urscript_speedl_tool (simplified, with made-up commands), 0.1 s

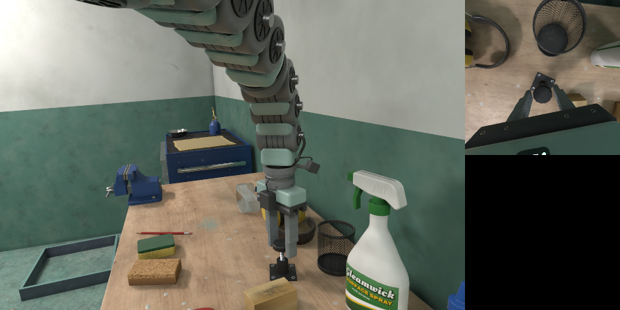R 87 365 620, 0 100 0, 52 0 -85, 51. Base. Camera 434, -2 23 97, 100 7 0

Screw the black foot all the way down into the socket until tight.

speedl(in_tool([0.001, -0.004, 0.000, -0.01, 0.00, -2.02]), a=5)
rq_move(138)
set_base([0.000, 0.000, 0.00])
